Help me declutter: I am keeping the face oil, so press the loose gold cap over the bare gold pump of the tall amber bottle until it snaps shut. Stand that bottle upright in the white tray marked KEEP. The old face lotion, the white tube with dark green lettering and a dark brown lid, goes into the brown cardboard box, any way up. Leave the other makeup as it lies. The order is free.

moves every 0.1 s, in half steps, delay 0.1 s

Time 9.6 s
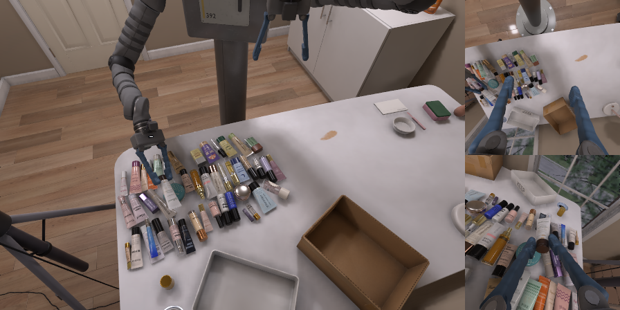C555 R437678346533552421435452441028e381652470 L529604408500600500600500497124e608565416

R489492407490498531500
R488494405490498531500
R488498399490498531500
R484504383489498529500
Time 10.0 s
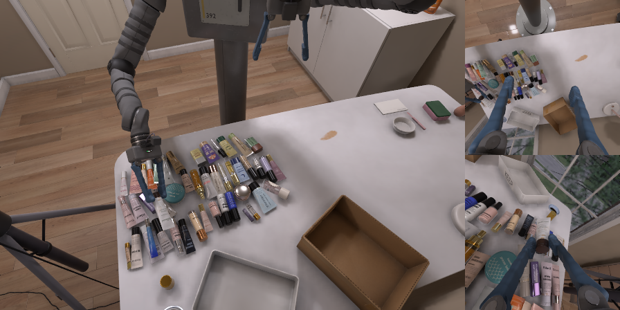C555 R435677331525553419444440443028e385649460 L529604408500600500600500497124e608565416

R483510373489498529500
R485518373491500529500
R486522383492500531500
R488526399491500527500
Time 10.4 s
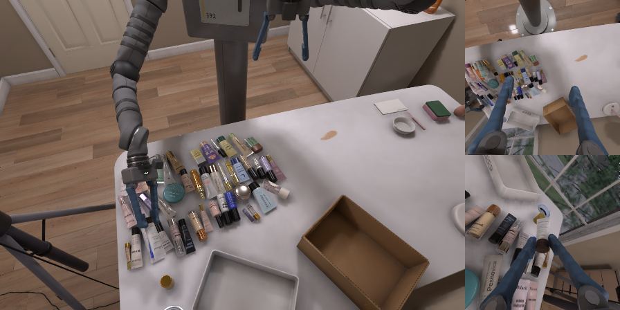C555 R433678311518552417457428446028e396642444 L529604408500600500600500497124e608565416

R489524413491498525500
R492520434494500519500
R495512456496500515500
R495508476
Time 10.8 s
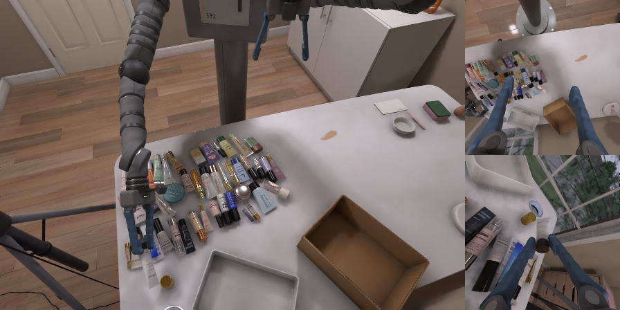C555 R431682295511551414468420449028e411633431 L529605408500600500600500497124e608565416

hold
R500502496
hold
hold
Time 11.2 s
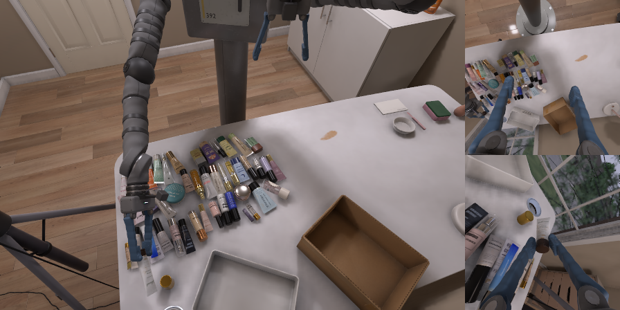C555 R430683292509550414471419450028e416629428 L529604408500600500600500497124e609565416

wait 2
R502512500
R502524500500502500500
R506536501
R508540501500504500500
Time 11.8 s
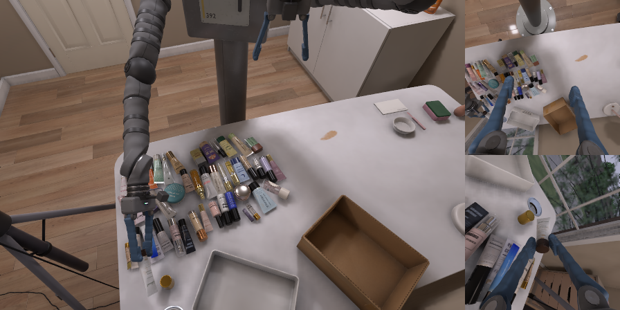C555 R431685292509550414471419450028e417629428 L529604408500600500600500497124e609565416

R510538503
R515528504
R519520508498494498500
R522512511498486500500
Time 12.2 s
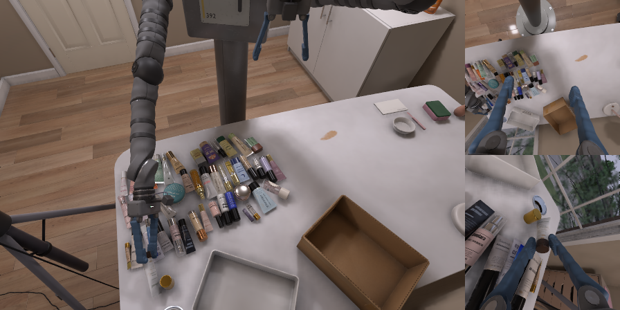C555 R432691292507550414470419450028e425628426 L529605408500600500600500497124e609565416

R524506513500478500500
R526500513502472500500
R526496513504470500500
R526494513504470500500
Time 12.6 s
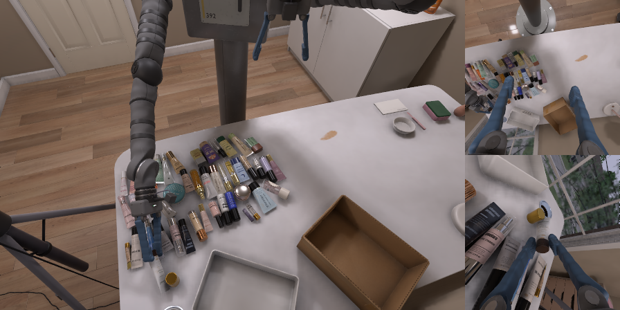C555 R437692294518550415476419447028e422629427 L529604408500600500600500497124e609565416

R522494513502476500500
R518496512500482500500
hold
R502500504500494500500
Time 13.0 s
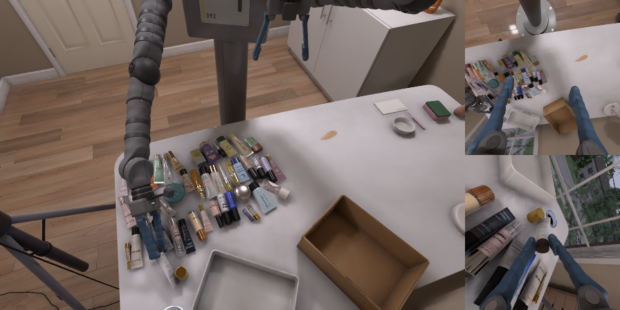C555 R440692296529551419484419443028e420629427 L529604408500600500600500497124e609565416

hold
hold
hold
hold
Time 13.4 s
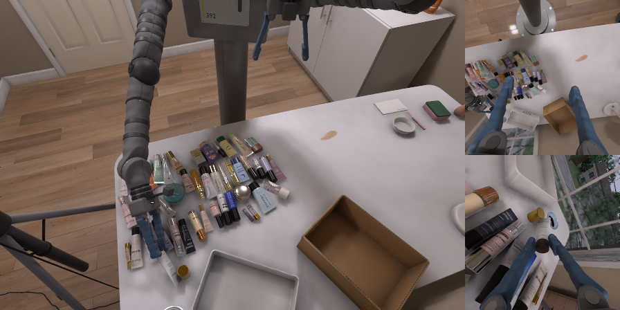C555 R440692297530552420485420443028e421628427 L529605408500600500600500497124e609565416

R506498503502496502500
R513496507504490503500
R518492512506484503500
R520492516511482505500
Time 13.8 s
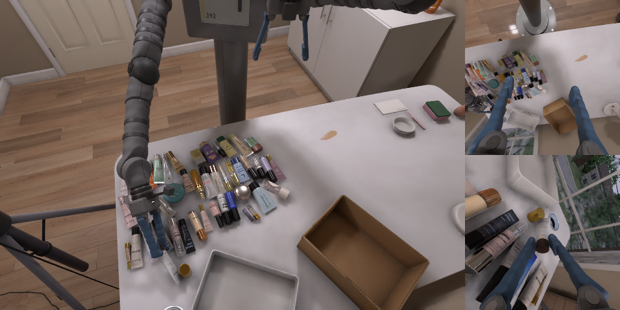C555 R442691297532553422488420441028e420628427 L529604408500600500600500497124e609565416

R522494517508480503500
R522496519506478501500
R518498516500482500500
R512498513498486498500
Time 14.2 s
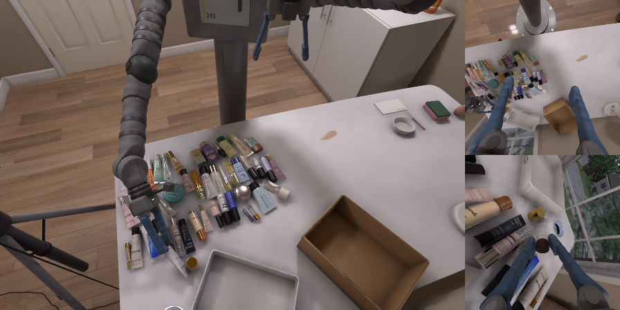C555 R445690300540557428496423437028e420626426 L529605408500600500600500497124e609565416

R504498503
R498492498
R495480493
R493468493
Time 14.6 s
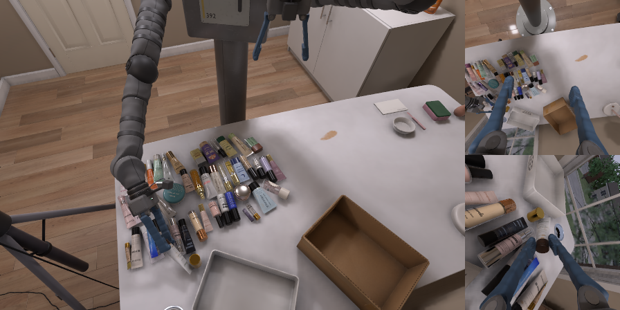C555 R446690301544556429498422437028e420625425 L529605408500600500600500497124e609565416

R495450495
R498442498
R500446500
R500460502
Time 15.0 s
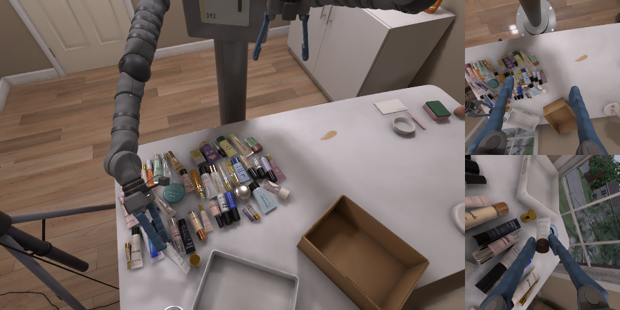C555 R445681300543556429499422437028e412625427 L529604408500600500600500497124e609565416

R500476502
R500488502
hold
hold
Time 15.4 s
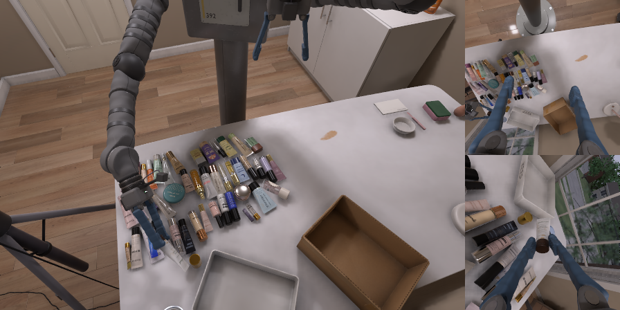C555 R445678300543556429498422437028e409624427 L529605408500600500600500497124e609565416

hold
R509492509503502494500 L495506491500484500500
R521484522507506487500 L489512479500468500493
R535474542511510478500 L482522464500444500500
R547466559515514470500e434528540 L474528455500426500489
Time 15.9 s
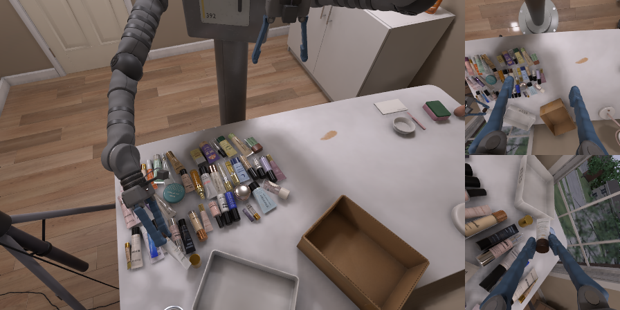C555 R447676302544556430494424436028e407625429 L528606406500600500600500508124e608565415

R557462570518516466500e437530544 L471532447500412500500
R559460573520518461500 L469534445500408500495
R561462575520518461500 L469534443498406500500
R564466577520518461500 L469534443498406500495
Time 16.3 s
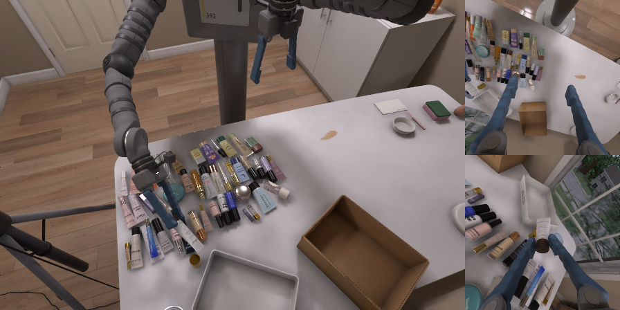C555 R456670313548554430473434430028e396630435 L524611397500600501583500555108e603569411

R563476575520518461500 L469534443498406500500
R559482569520518461500 L471534443498408500496e464538472
R554490566520518461500 L471534443498408500500
R554492564520518461500 L469534443498408500495
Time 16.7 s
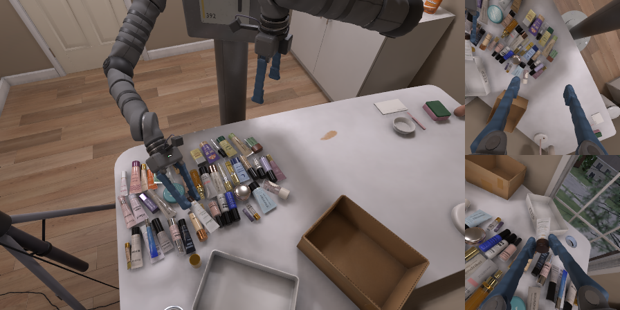C555 R466666326552551431452450428028e392636442 L518617388500600500542500591099e597575406

R558498565520518463500 L469534443498406500500
R559500567520518463500 L469534443498406500496
R559500569520520463500 L469536443500406500500
R557502570520520463500 L469536443500408500495
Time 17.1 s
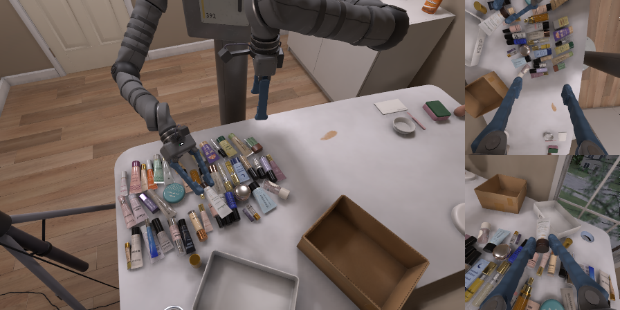C555 R477665338555547431434474430028e394648451 L513623377500600501481499598090e589582401

R556502566518518464500 L469536443498408500500e460524483
R552502562516516466500 L469534443498408500495e462514484
R542500549513514472500 L471534443498406500500
R528500535510510481500 L471534443498406500496
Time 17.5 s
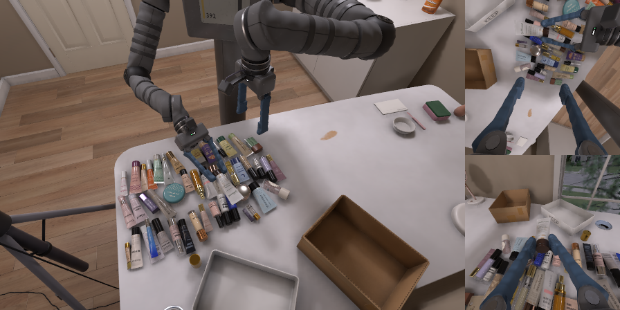C555 R486666349557543430424495435028e400658460 L507629367500600501433499574081e582586398

R516500518 L471536443498406500500e456522485
L469534443498408500495e456512487
L469534443498408500500
L469534443498408500496
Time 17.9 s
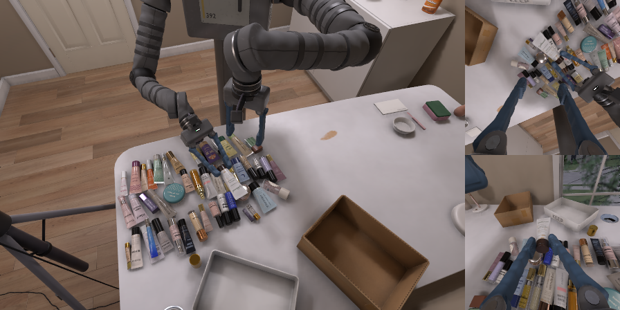C555 R488666351557542429422500437028e402660462 L503634359500600501406500535072e576588396

L469536445498406500500e452514490
L471536447498406500495e453510492
L474540455498406500500e457516493
L479544458498412500500e461518495
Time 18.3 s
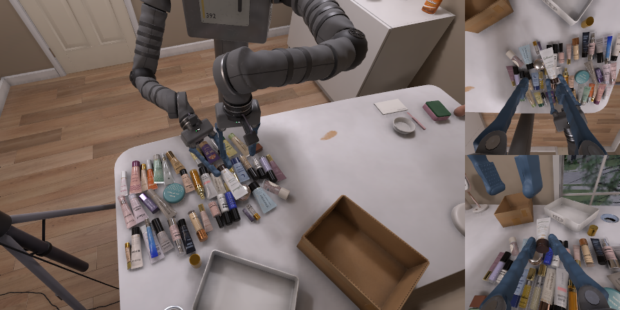C555 R488666351557542429422500437028e402660462 L498640349500600501402500480063e568591394

L482564464498434500500e466530498
L484580468498460500500
L487580479
L493564489
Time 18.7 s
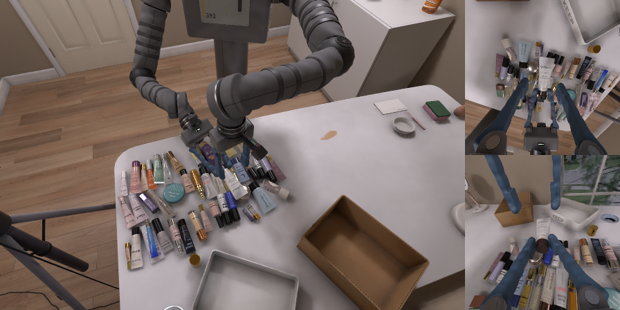C555 R488666351557542430422500437028e402660462 L495652343500600500415500447063e561595393

L498538496
hold
L500506500500500500500
hold
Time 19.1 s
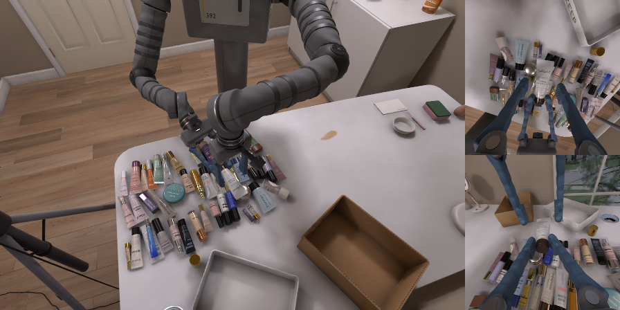C555 R488666351557542430422500437028e402660462 L494658342500600500416500446063e560600394

L500500500
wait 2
L500504500496500498500
L498508500489500495500
L498518502480498488500e504494500
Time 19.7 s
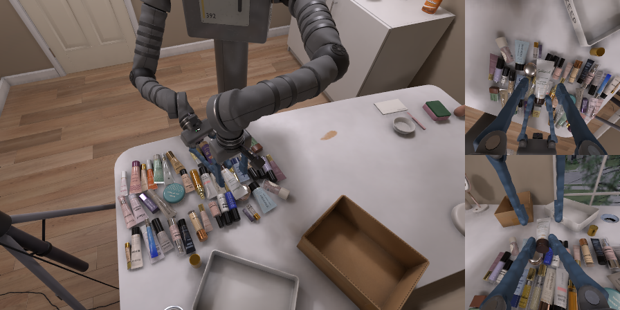C555 R488666351557542430422500437028e402660462 L494659342501600498416500445063e560600394

L496524502476498485500e502486498
L498530500476498485500e500488498
L500532500480498488500e498494498
L502532498e498500500
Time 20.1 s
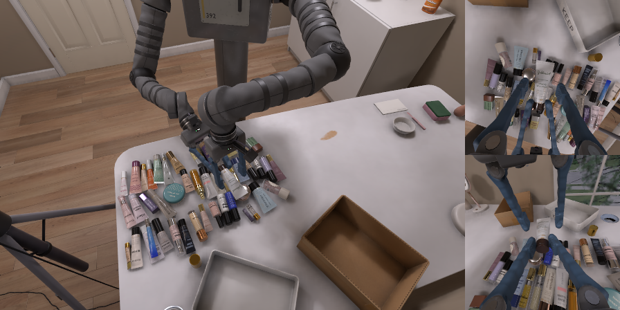C555 R488666351557542430422500437028e402660462 L494663343509599486417500445063e560599394

L502530496496500497500e498502500
L503526496e498500500
L502518498e498498500
L502510498e500496500
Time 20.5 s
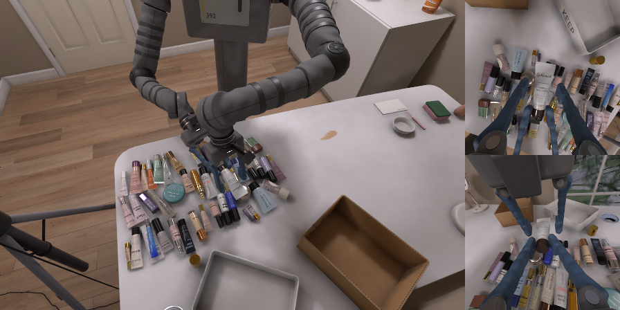C555 R488666351557542430422500437028e402660462 L494668342511598483417500444063e560599394

L500504500
hold
hold
L500500500500500500466
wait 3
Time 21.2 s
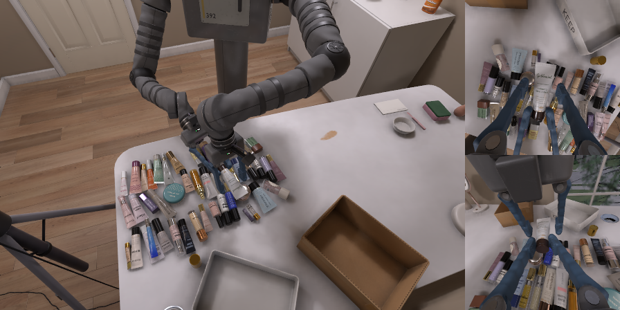C555 R488666351557542430422500437028e402660462 L494668342511598483417500444063e560598394

hold
hold
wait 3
L500500500500500500490
hold
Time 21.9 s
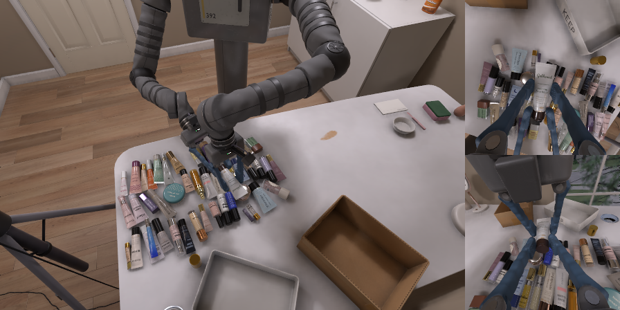C555 R488666351557542429422500437028e402660462 L494668342511598483417500445036e560598394

hold
hold
hold
R500500500500500500532
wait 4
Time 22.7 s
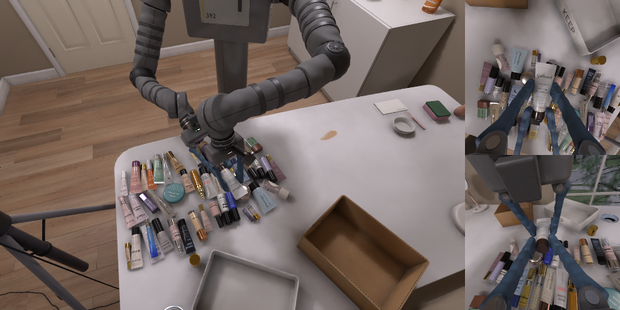C555 R488666351557542429422500437028e402660462 L494668342511598483417500445036e560598394

hold
hold
R500500500
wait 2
R493490511500500500503 L519498492
R483480522502500500507 L542498483500502500500
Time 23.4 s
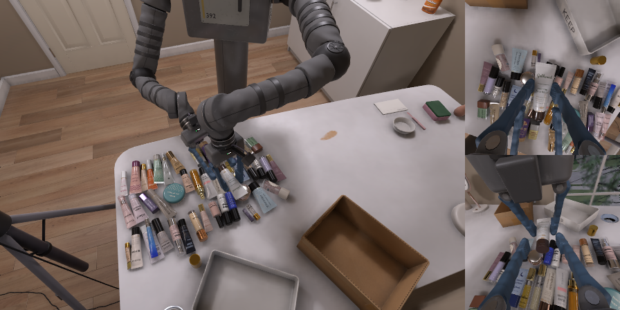C555 R488666352557542429422500437060e402660462 L494668342511598483417500445036e560598394

R467466540 L577498471
R456458552502500502512 L602498461500504500500
R444458557 L619498455500504500500
R434464556502500502507 L627498452500506500500
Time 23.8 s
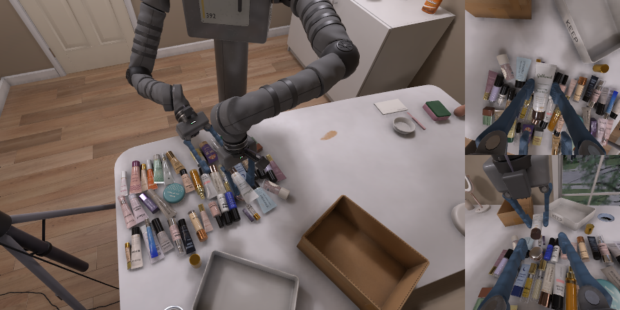C555 R483661357557543430422500437072e397659465 L505668338511598483416500446036e567598395

R414480553 L627500450
R395496549502500502507 L625500451500504500500
R379512547 L623500453500504500500
R370520542502500502506 L623498453500506500500
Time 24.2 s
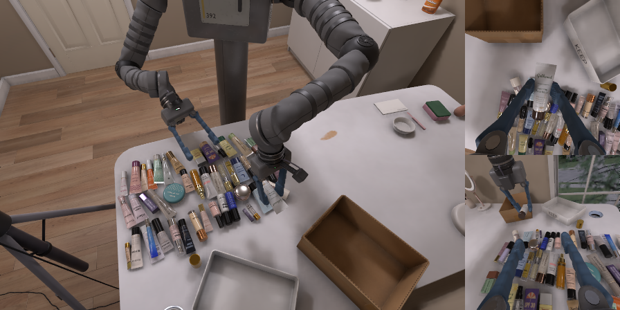C555 R470657366556544430422500438085e384656473 L526668330510598483415500448036e580597398

R366524540 L625498453498506498500
R366526538502500502506 L627498452498506498500
R370526538502500502500 L627500452
R377526535502500502503 L627500452500504500500
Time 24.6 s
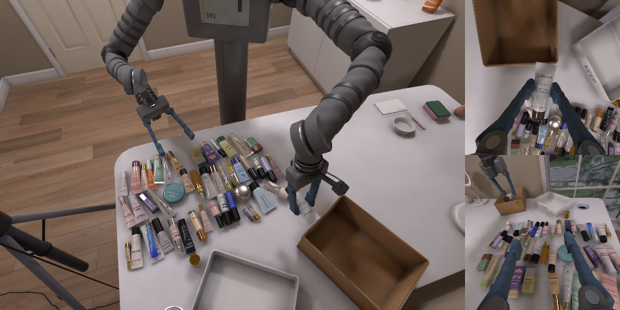C555 R448660373556545430422500438097e368649488 L547668322510598482413500451036e589596401

R403520528 L625500453500504500500
R430514519 L623502453500506500500
R461508509 L610516459
L590534465498504498500
